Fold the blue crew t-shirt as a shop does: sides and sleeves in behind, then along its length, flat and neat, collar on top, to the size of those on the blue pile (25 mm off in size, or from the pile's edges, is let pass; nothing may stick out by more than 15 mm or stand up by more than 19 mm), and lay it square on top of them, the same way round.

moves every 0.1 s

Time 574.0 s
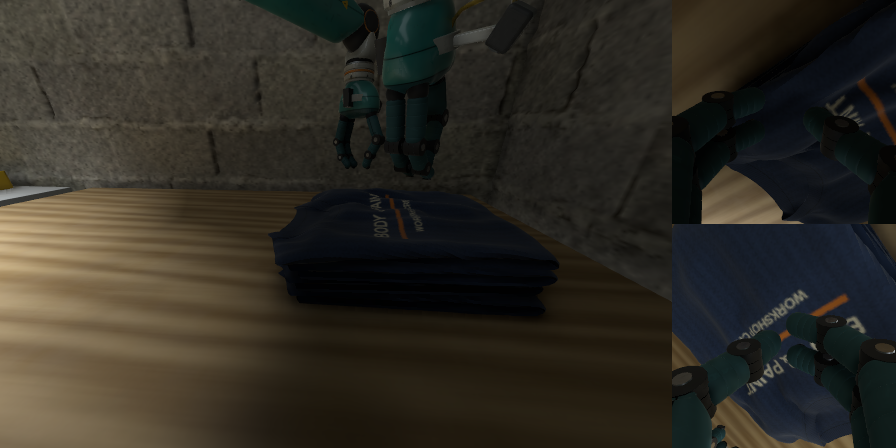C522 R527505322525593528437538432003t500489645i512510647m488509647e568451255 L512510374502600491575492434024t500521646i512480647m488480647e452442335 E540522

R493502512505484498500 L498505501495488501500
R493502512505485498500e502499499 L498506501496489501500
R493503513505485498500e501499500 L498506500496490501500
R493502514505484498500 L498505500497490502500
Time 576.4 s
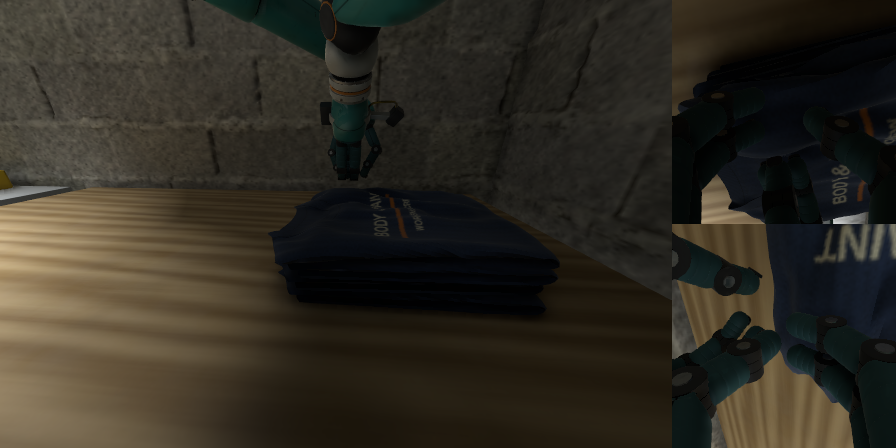C522 R508514364505582557493557418003t500489645i512510647m488509647e533464261 L510516374503598479593489465024t500521646i512480647m488480646e455448336 E540522

hold
R500500501
hold
hold
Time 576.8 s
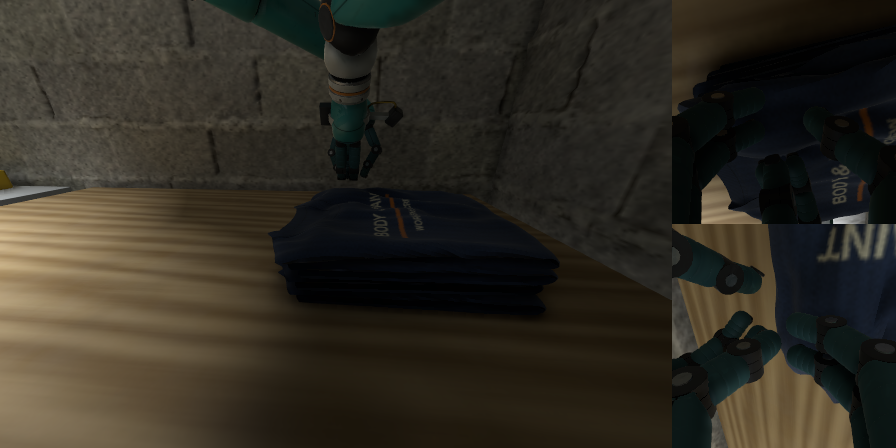C522 R508514365505582557493557418003t500489645i512510647m488509647e531464261 L510516374503598479593489465024t500521646i512480647m488480646e455448336 E540522

L500502500
L500504500
L500506500
L500508500
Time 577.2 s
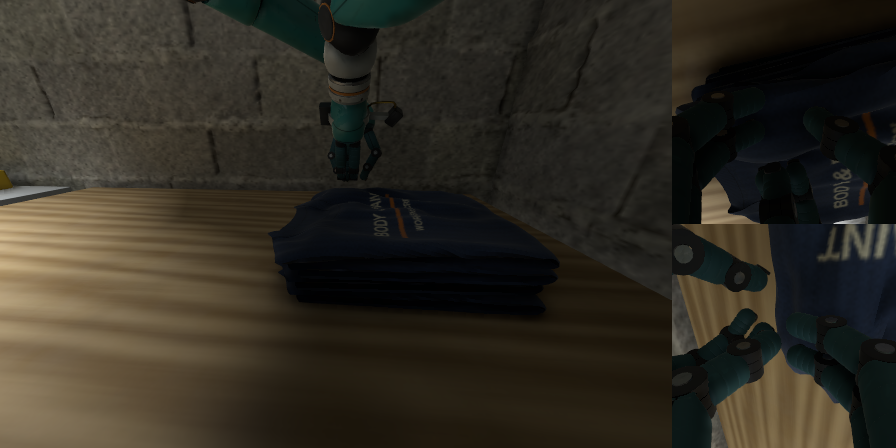C522 R508514365505582557493557418003t500489645i512510647m488509647e531464261 L510518374503598479593489465024t500521646i512480647m488480646e455448336 E540522

L500511499
L500512499
L500512500
L500512500
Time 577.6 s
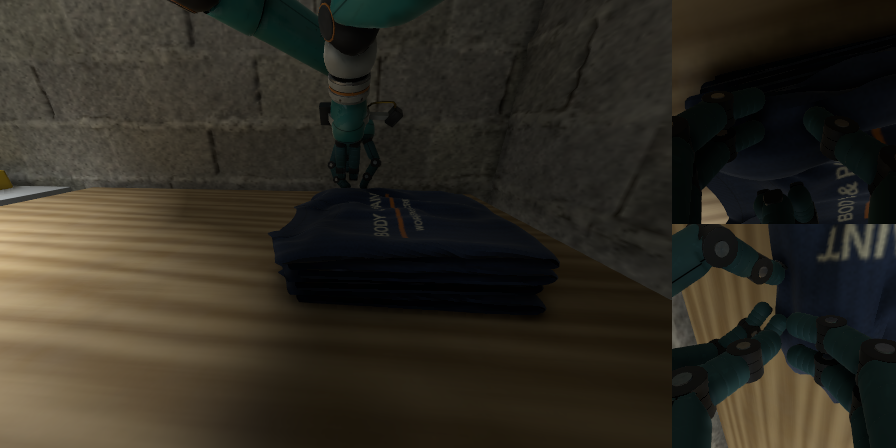C522 R508514365505582557493557418003t500489645i512510647m488509647e531464261 L510523374503598479593489465024t500521646i512480647m488480646e456451336 E540522

R500501500 L500511500
R500502500 L500510499
R500504500 L499508499
R500506501 L499505500
